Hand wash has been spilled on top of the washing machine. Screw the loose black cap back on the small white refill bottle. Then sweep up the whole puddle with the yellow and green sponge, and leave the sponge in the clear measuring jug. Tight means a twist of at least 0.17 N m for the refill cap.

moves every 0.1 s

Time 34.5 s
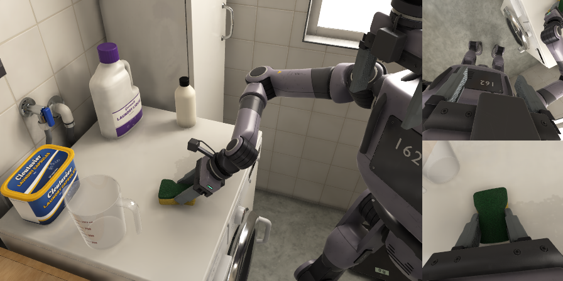C542 R477681406429571504505500600047e536636473 L562578360499600500457500590094e613544313

R500502497
hold
hold
hold
hold
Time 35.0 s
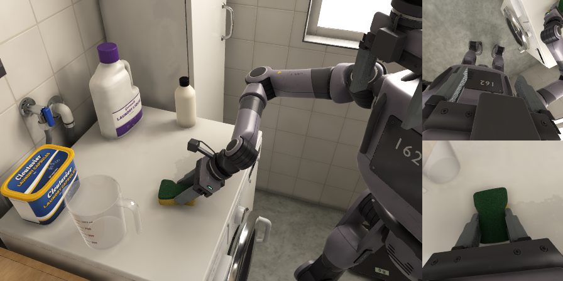C542 R477681405429571504505500600047e535636473 L562578360499600500457500590094e613544313

hold
hold
hold
R500492498501499499500
R500482498503496499500
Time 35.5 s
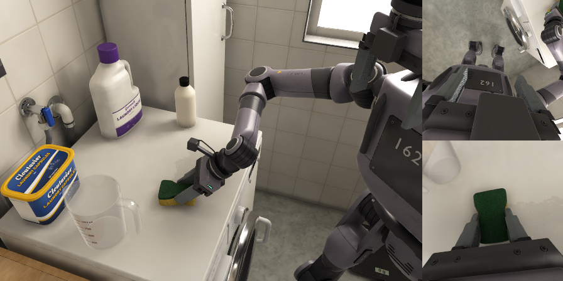C542 R477679405430571504504498600046e535636473 L562578360499600500457500590094e613544313

R498470497509488499500
R497464498517480498500
R496461497523473497500
R495461496527468496500
R495461496529465497500
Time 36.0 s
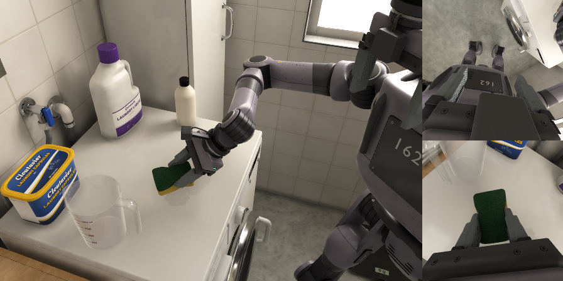C542 R475662404432573500467469589046e533627473 L562578360499600500457500590094e613544313

R494461496529465497500
R493462495528465498500
R491463494527465498500e493477495
R487465492527464499500e492480491
R483467489527463499500e490482486
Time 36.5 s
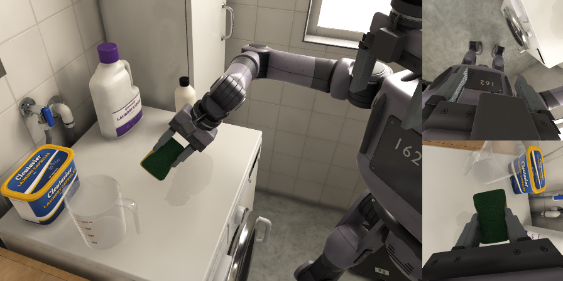C542 R470641400436576494424438522046e529617470 L562578360499600500457500590094e613545313

R479473487527463499500
R476476485527464500500
R472481484526463501500
R470485482526462501500
R468490482526462501500
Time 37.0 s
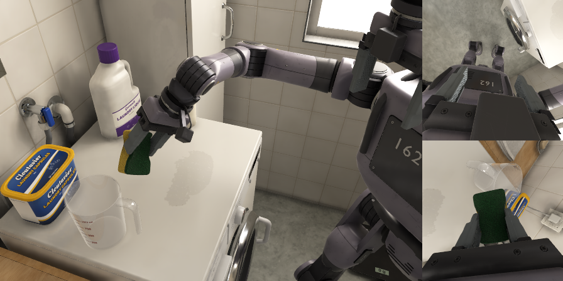C542 R456631392441580490437446444046e523609459 L562578360499600500457500590094e613544313

R467492481525462502500
R467496481524462502500
R467498481524462503500
R469500482522464503500
R471501483520467503500
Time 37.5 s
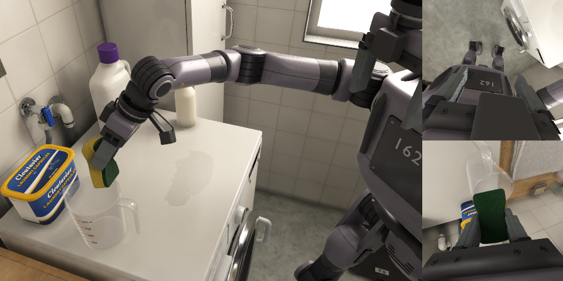C542 R439629382445583486491478403046e518604441 L562578360499600500457500590094e613544313

R475502485517472503500
R480501488514476502500
R484501491511481502500
R488501494508486502500
R493501497505493501500
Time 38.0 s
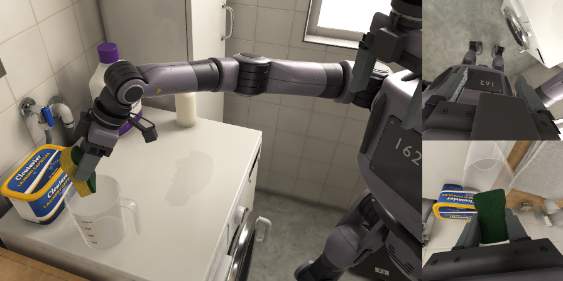C542 R430630377448584485526499403046e518600424 L562578360499600500457500590094e613544313

hold
hold
hold
R500508500
R499517499501500500500
